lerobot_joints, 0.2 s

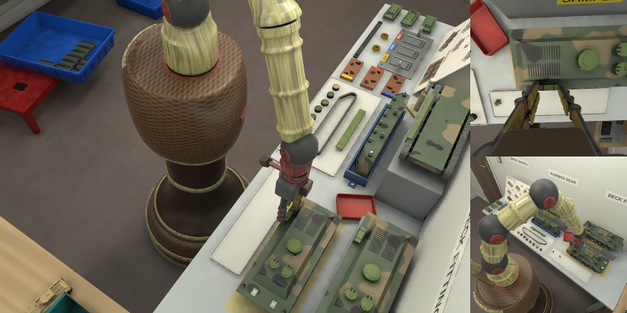R joints 38 21 38 96 0 25 -25, 432 -317 91, 0 0 -100, -23 -97 0, 44. Torso joints 309. Base. Camera 485 -887 1089, -20 56 -80, 94 33 0
{"j1.pos": 38.4, "j2.pos": 21.2, "j3.pos": 38.0, "j4.pos": 95.7, "j5.pos": 0.3, "j6.pos": 24.8, "j7.pos": -25.4, "grip.pos": 33, "t1.pos": 308.6, "forward.pos": 0.0, "left.pos": 0.0, "turn_left.pos": 0.0}

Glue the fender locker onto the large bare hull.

{"j1.pos": 38.4, "j2.pos": 21.1, "j3.pos": 37.9, "j4.pos": 95.8, "j5.pos": 0.3, "j6.pos": 24.9, "j7.pos": -25.4, "grip.pos": 32, "t1.pos": 308.5, "forward.pos": 0.1, "left.pos": 0.2, "turn_left.pos": 0.0}
